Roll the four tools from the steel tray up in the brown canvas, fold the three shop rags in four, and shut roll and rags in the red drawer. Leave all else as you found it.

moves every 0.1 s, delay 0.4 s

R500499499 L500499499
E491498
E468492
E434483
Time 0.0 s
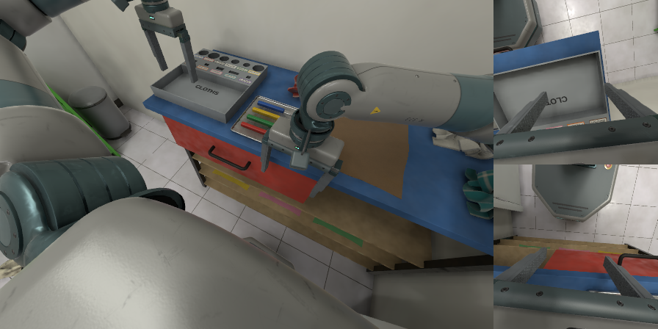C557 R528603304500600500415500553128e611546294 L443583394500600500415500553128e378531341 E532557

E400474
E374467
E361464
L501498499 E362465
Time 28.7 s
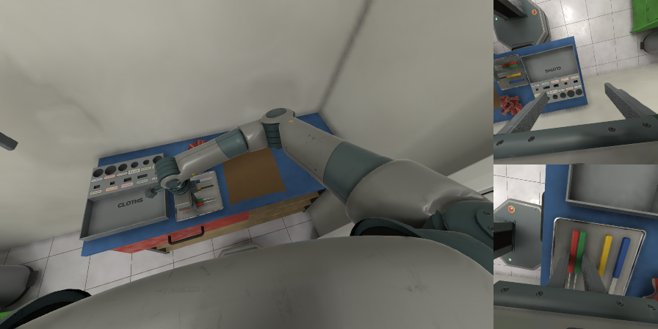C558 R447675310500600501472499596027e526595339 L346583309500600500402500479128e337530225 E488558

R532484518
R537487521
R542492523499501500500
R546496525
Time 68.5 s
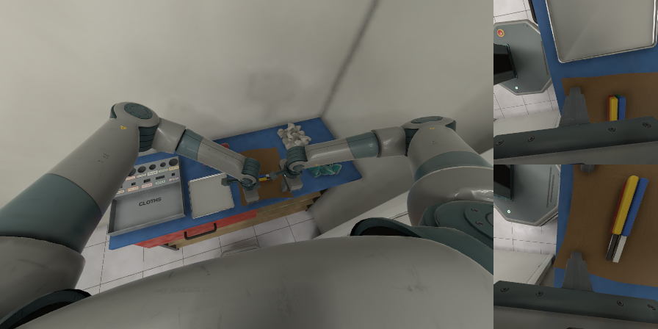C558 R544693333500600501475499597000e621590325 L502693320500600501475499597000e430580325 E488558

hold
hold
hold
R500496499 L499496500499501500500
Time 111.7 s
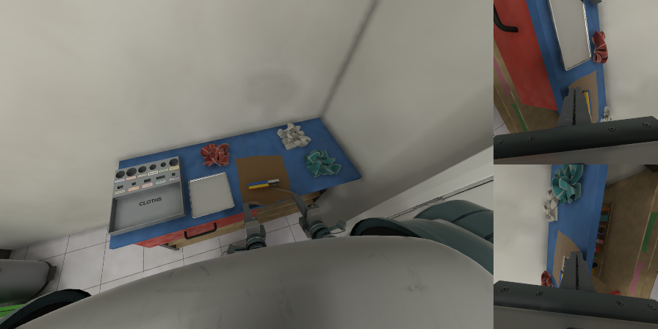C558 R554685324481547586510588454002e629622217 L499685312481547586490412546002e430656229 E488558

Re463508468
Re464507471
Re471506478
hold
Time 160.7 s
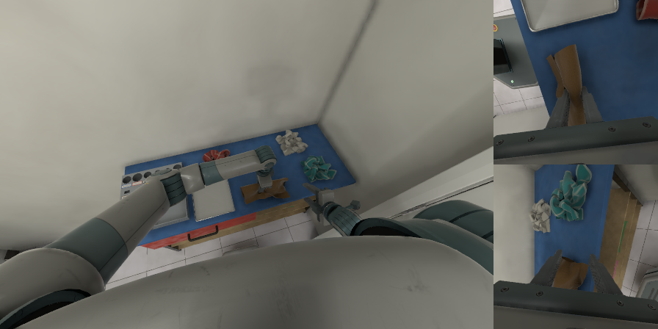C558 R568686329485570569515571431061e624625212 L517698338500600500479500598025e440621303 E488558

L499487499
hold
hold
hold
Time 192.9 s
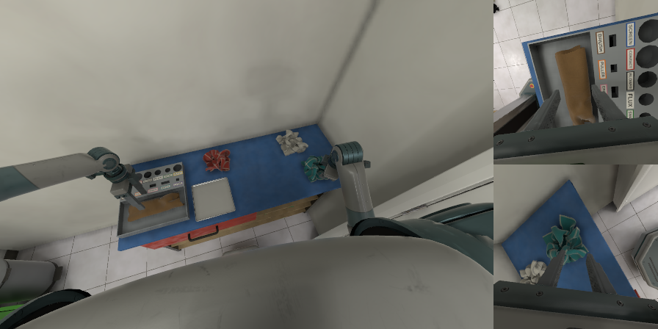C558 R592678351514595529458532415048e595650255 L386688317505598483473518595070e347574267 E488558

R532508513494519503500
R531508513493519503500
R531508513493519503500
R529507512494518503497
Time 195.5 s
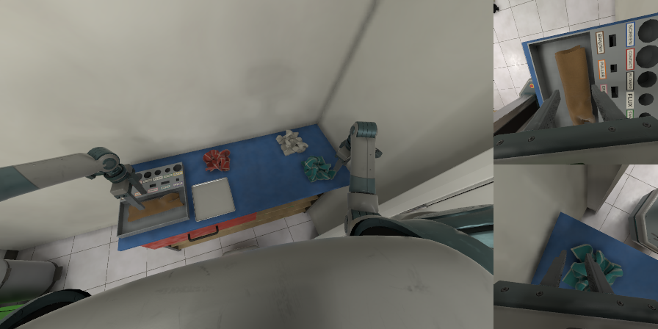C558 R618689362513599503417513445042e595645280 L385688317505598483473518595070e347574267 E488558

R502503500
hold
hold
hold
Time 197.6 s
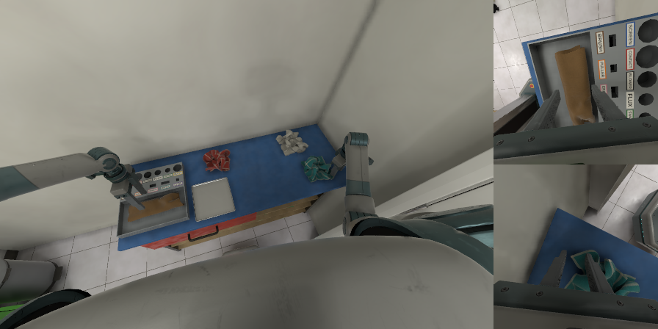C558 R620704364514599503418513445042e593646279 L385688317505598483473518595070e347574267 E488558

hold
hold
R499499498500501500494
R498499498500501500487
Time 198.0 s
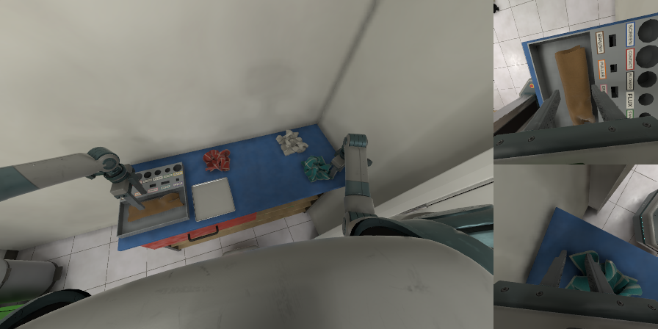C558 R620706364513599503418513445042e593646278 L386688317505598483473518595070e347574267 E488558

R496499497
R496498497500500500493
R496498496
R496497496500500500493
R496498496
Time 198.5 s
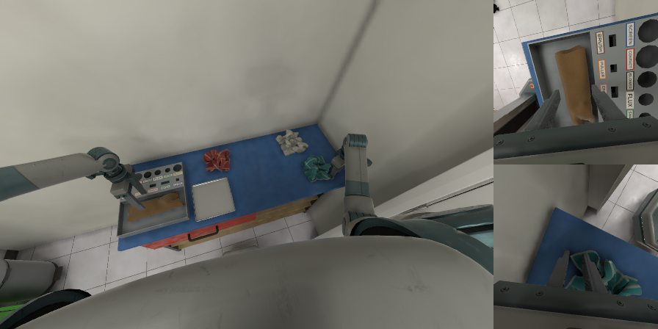C558 R620706363513599503417513446029e593646278 L385688317505598483473518595070e347574267 E488558

R496498496500500500494
R496498496
R496498496
hold
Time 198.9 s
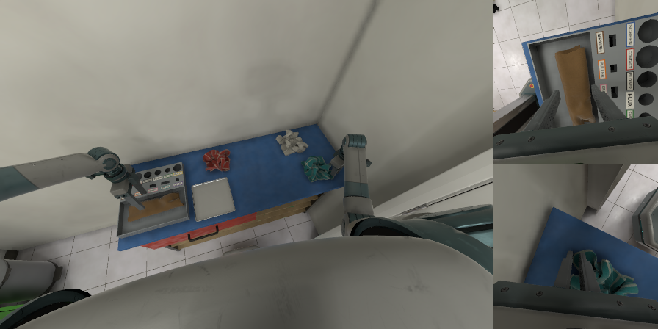C558 R618705363514599503417513446015e592646277 L385688317505598483473518595070e347574267 E488558

hold
hold
R500499499500500500495
hold
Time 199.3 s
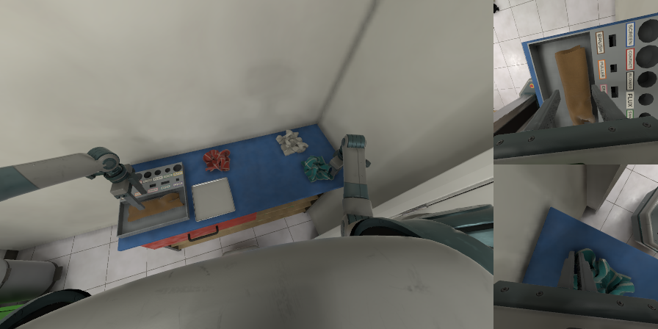C558 R617705362514599503417513446007e592647276 L385688317505598483473518595070e347574267 E488558

hold
hold
hold
hold
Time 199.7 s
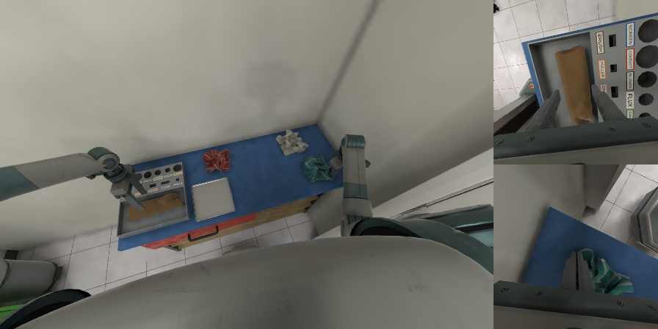C558 R617705361514599503417513446002e592647276 L385688317505598483473518595070e347574267 E488558

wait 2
R498490500502502501500 L508492500503500501497
R496480500503504501500 L516485501505500502500
R495472500504507501500 L523478503507500502500
R495469500505508502500 L526476503508500503495e498489501
R494468500505508502500e491502503 L527475503508500502500
R494469501505507502500e493501503 L526476503508500502500
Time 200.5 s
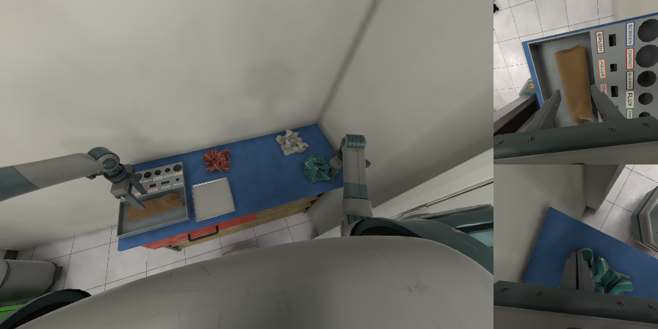C558 R616704361513599503417513446002e592647276 L386687317505599484473517595067e347574267 E488558

R496477501503506501500e507498501 L519482502
Re525492497 L511489501
Re539488494
R500498499e545484492
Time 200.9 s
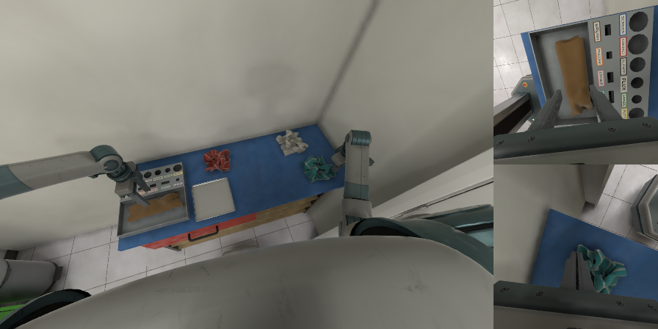C558 R614694362512599508412514454002e590648276 L394680319502600492473508596062e346571266 E488558

Re547481493
Re547478494
Re547475497
Re546473498
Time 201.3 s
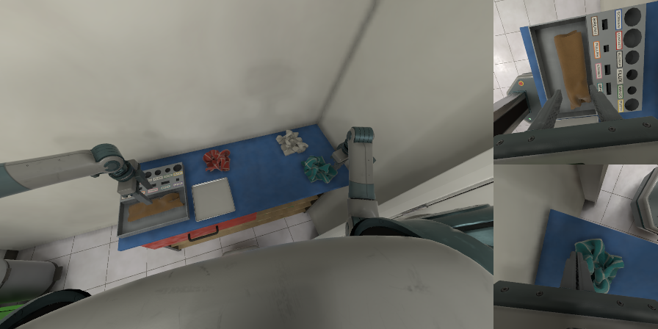C558 R614690362513599509411515458002e595646275 L398676319501600496473504596062e345570266 E488558

R500500498e545471501
Re546468503
Re547463505
Re542463507
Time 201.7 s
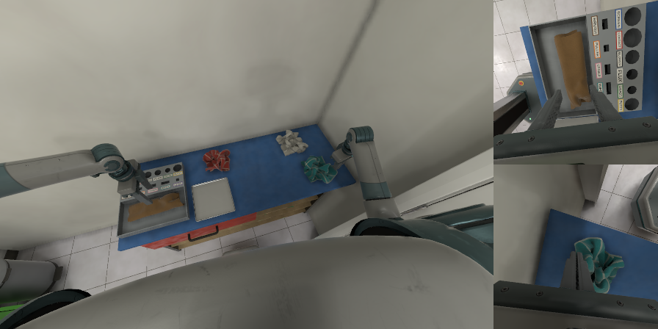C558 R613690362513599509411515458002e609640273 L398676319501600496473504596062e345570266 E488558

R501499500
hold
hold
hold
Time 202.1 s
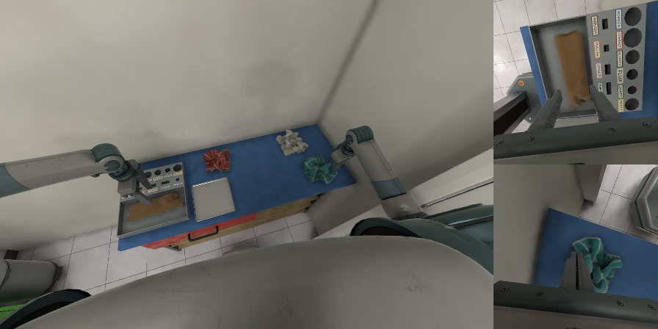C558 R613690362512599509411515458002e622632273 L398677319501600496473504596062e346570267 E488558

hold
hold
hold
hold
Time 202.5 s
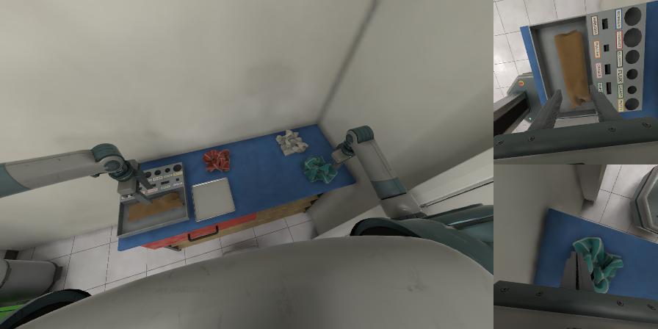C558 R613690362512599509411515458002e622632273 L398676319501600496473504596062e345570266 E488558

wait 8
Re494504501
Re483512500
Re473519500
Re466522501
R500499499500500499500e464522502
Re471517502
hold
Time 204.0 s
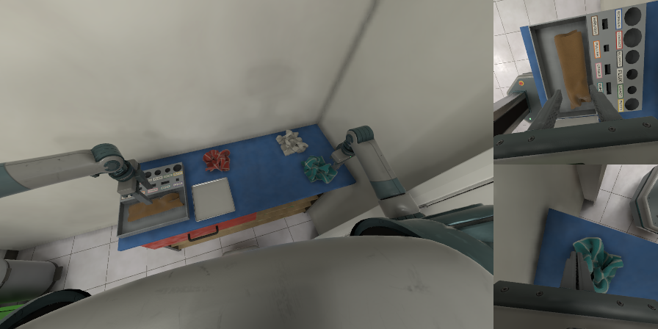C558 R613690362512599509411515458002e620633273 L397676319501600496473504596062e345570266 E488558

R500499499
hold
hold
R498498499
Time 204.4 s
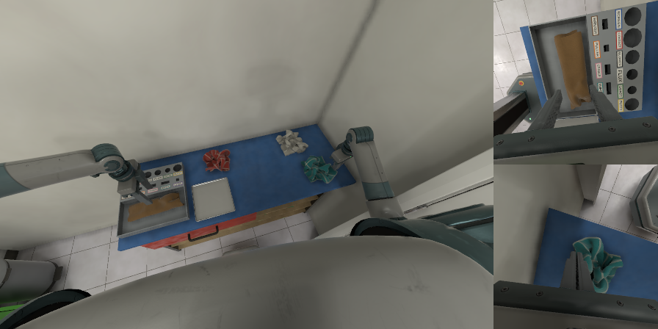C558 R613690362512599509411514458002e610640273 L398676319501600496473504596062e345570266 E488558

R489495500502505503500
R478491501504510505500
R470488501505514507500
R465486502505516508500
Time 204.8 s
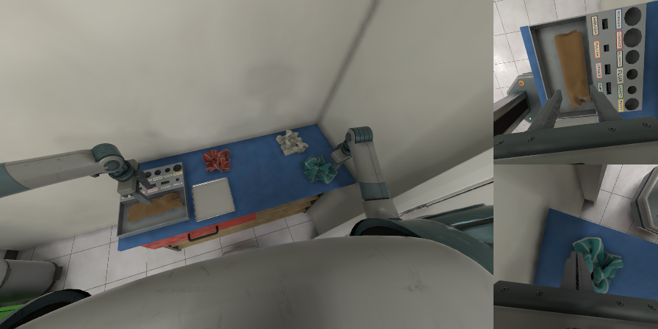C558 R613690362512599509411515458002e608641273 L398676319501600496473504596062e345570266 E488558

R464485502505516508500
R464485502506516508500
R464485502506517508500
R464484502506517508500
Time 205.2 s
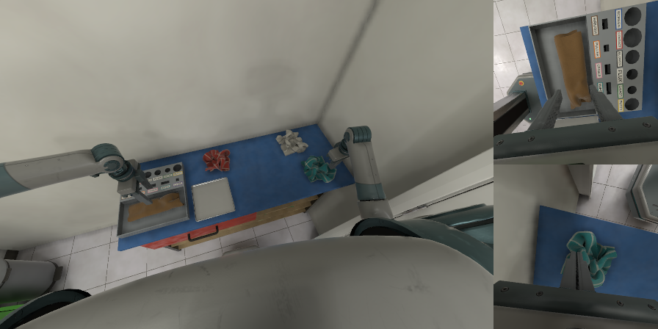C558 R606688363508599512406512467002e605643272 L397676319501600496473504596062e345570266 E488558

R464484503506517508500
R464485503506517508500
R464485503506516509500
R465485502506516509500
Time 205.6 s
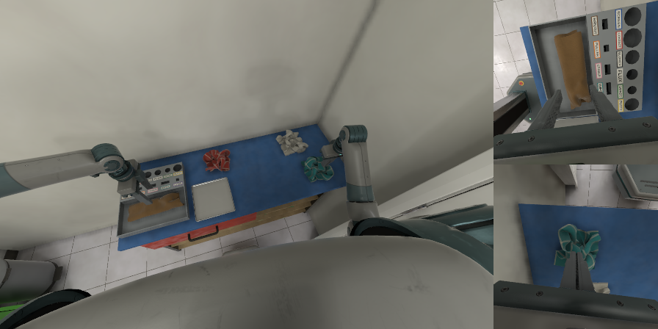C558 R595684364502599517401505485002e596647272 L398676319501600496473504596062e345570266 E488558

R465485502506516509500
R465485503506517508500e458507501
R465484503506517508500e456506501
R466485503505516508500
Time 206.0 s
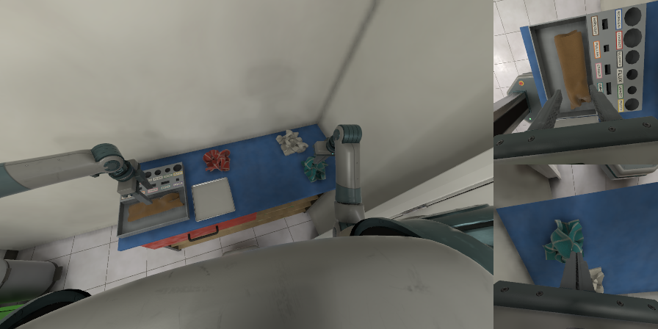C558 R584679365497597523400497503002e586650272 L398676319501600496473504596062e345570266 E488558

R475488502504512506500
hold
hold
hold
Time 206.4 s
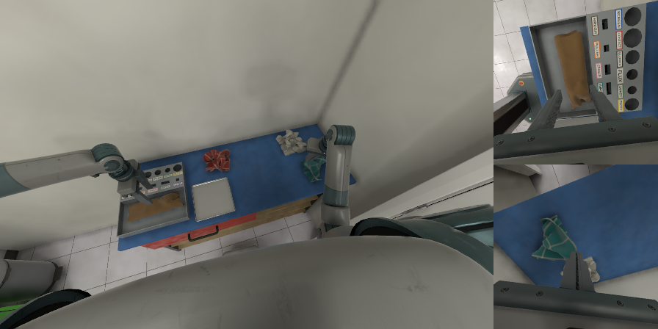C558 R573674366494595530403487520002e573653272 L398676319501600496473504596062e345570266 E488558

hold
hold
hold
hold
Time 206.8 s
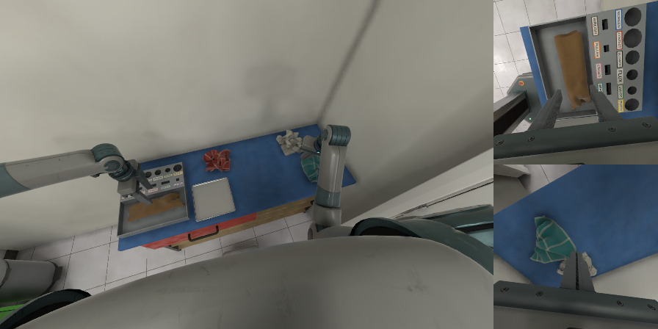C558 R568672366493594533405483527002e566653272 L398677319501600496473504596062e346570266 E488558

Re515499500
Re530497498
Re543495497
Re548493498
Re550491499
Re550489501
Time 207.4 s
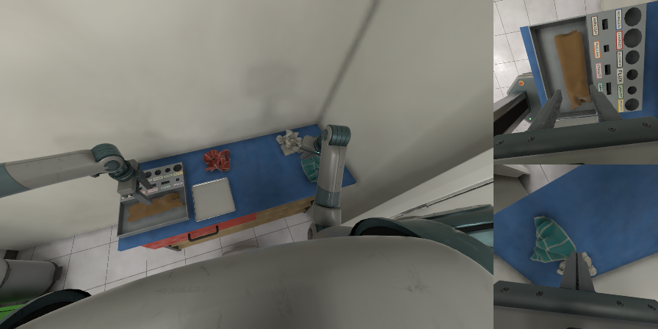C558 R568672366492594533405483527002e566653272 L398677319501600496473504596062e346570266 E488558

Re546487502
hold
hold
hold
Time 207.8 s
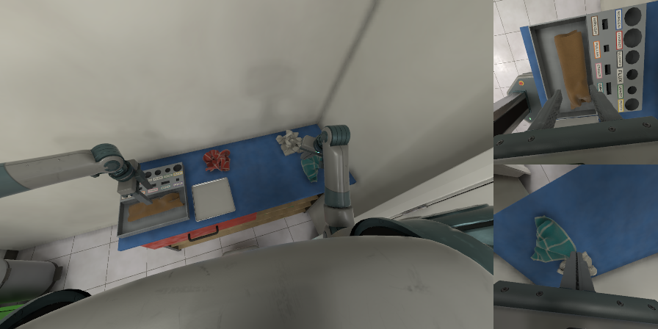C558 R568672366493594533405483527002e580652271 L398676319501600496473504596062e345570266 E488558

hold
R500500499
hold
hold
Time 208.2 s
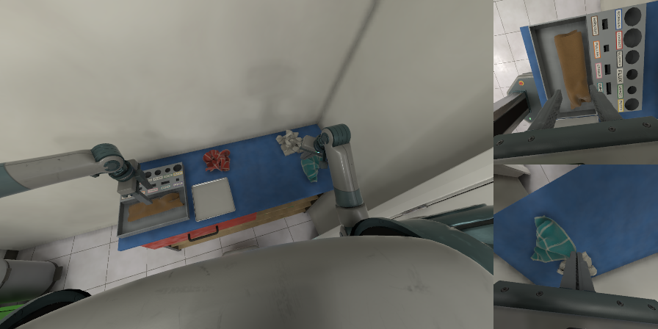C558 R568672366493594533405483527002e591649271 L398676319501600496473504596062e345570266 E488558

R498494501503503504500 L512497501506503500497
R495489504507507507500 L522495503512507501500
R493484506510510510500 L532493504517509501500
R493483507511511511500 L536491505519510501500
R492482508512511511500 L537491505519511500500
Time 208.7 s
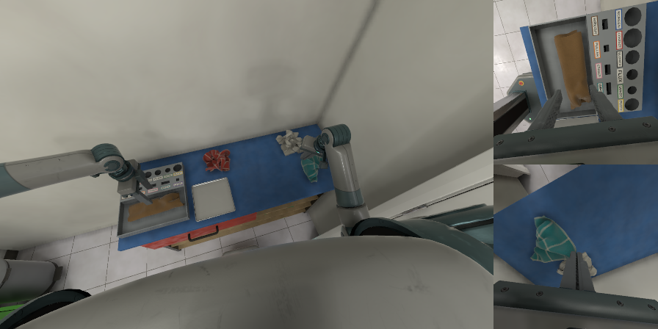C558 R568672366492594533405483527002e592649271 L398677319501600496473504596062e345570266 E488558

R492482509512512511500 L538491506519511500500
R492482509512512511500 L538490506519511500500
R492481509512512511500 L539490506520511500500
R493481508512512512500 L539489506520511500500
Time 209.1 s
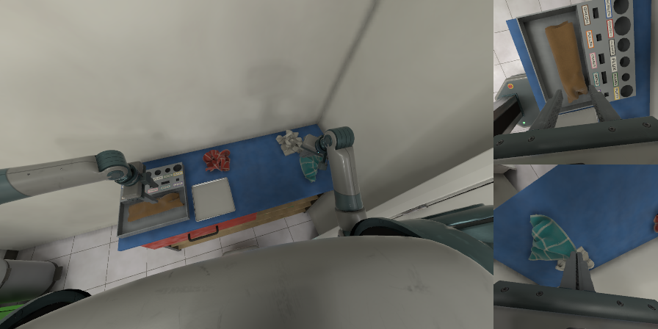C558 R566669368488590542410472533002e588650267 L405675320500600510480490598059e345571265 E488558

R493481508512512512500 L539489505520511500500e507520502
R493481507512512512500 L539489505520511500500
R493481508512511511500 L539489505520511500500
R493480508512511511500 L539489505520511500500
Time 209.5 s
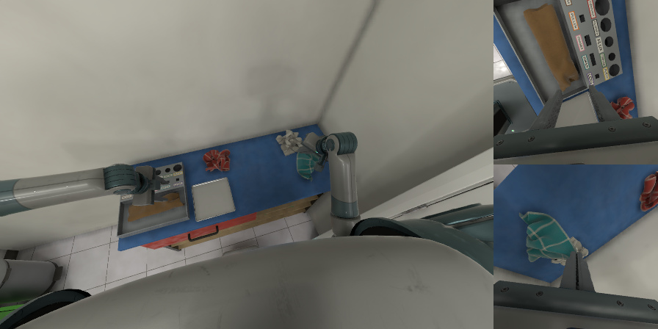C558 R563664371483582554418458539002e582653263 L416673322502596530492471595059e346576264 E488558

R494480508512511511500 L539489504520511500500
R494480507512512512500 L540488504520511500500
R495482507511511511500 L538488503519510500500
R496486505508509508500 L529491502514508500500
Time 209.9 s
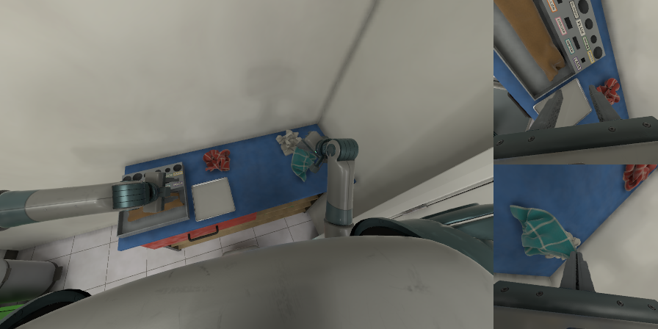C558 R561658374481573566430443543002e573655258 L428669325507587548503451587059e348582265 E488558

R498491503505505505500
hold
L503498500
hold
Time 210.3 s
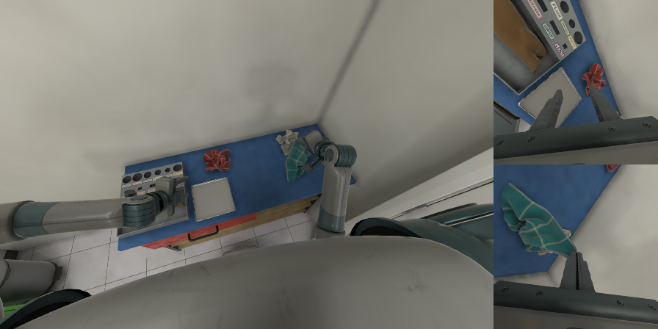C558 R559652376481562576443430542002e564656254 L440666326513575564512434574059e352591265 E488558

hold
hold
hold
hold
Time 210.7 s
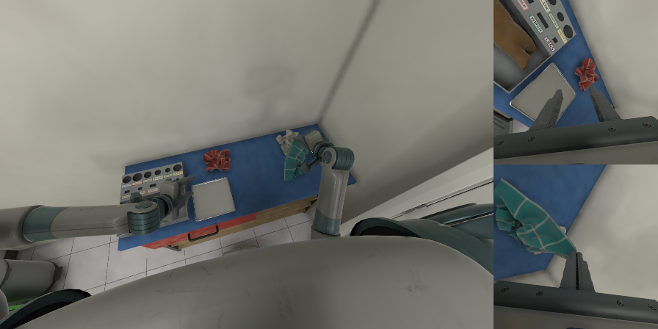C558 R558650377482558580447426542002e560656252 L444665327516571569515429569059e353594265 E488558

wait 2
R497489502502501503500 L512500504504503499500e504503505
R493479505504503506500 L524500508508507497500
R489470507505504509500 L534500512511510495500
R488467508506504510500 L537500514512511494500
R488465509506504511500 L538499515513512493500
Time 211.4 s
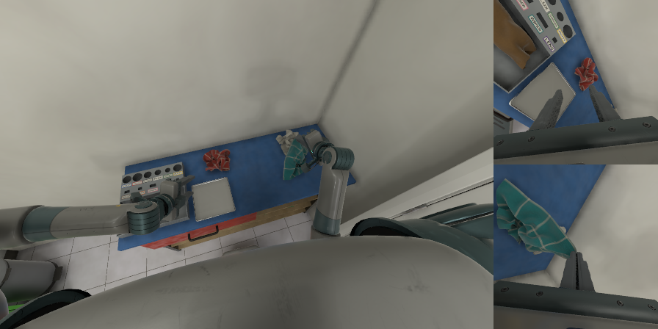C558 R558650377482558580448426542002e560656252 L444665327516571569515429569059e353594265 E488558

R488465509506504511500 L539499514513512493500
R488465509506504511500 L539499514513512493500e512517504
R488465509506505511500 L540499514513512493500
R488464509507505511500 L539499514513512494500
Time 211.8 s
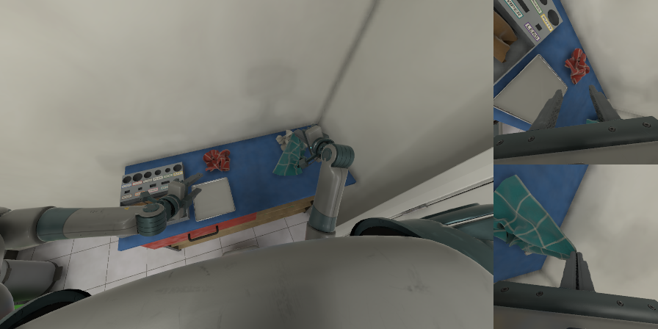C558 R555642380480552583456420540002e556656255 L453665331526562574518422559059e356598266 E488558

R489465509507505511500 L539499513513512494500
R488464508507504511500 L539499512513512494500
R489464508506504511500 L538499512513512493500
R489464508506504511500e487494516 L539499512513512493500e519521501
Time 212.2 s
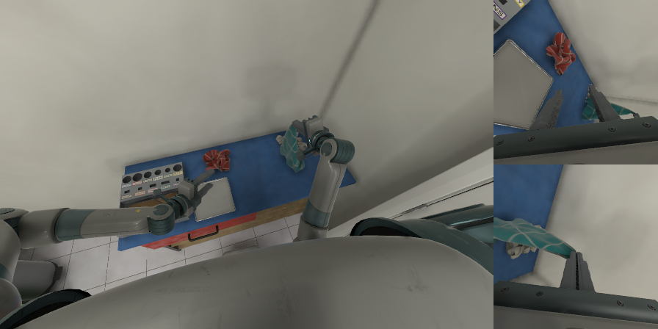C558 R551631383479544587467413536002e550655260 L465665336540549578518413546059e360603267 E488558

R489465509506504511500e494496514 L538499512513512493500
R489465509506504511500e495496514 L539499512513512494500
R489467508506504510500e495496513 L537500510512512494500
R492474505505503508500e496497510 L527500507
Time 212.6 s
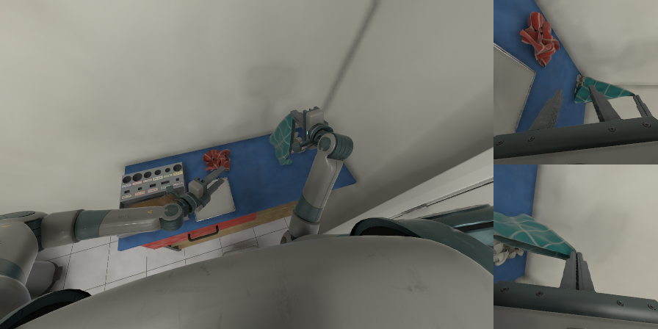C558 R547620386478536591479407532002e542654265 L477665340552535578517406531059e365610267 E488558

Re499498506
L506500501502502499500
hold
hold
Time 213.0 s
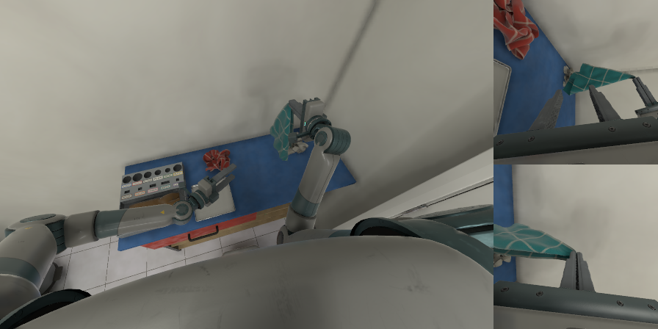C558 R543610388479528594491404527002e540653269 L488665344564520574513402516059e371617267 E488558

hold
L501499499
hold
hold
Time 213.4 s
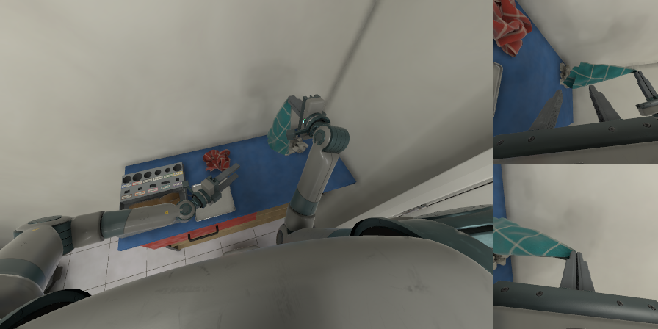C558 R542607389479525594494403525002e539652270 L491665345566517573512402513059e374620267 E488558

hold
hold
hold
hold
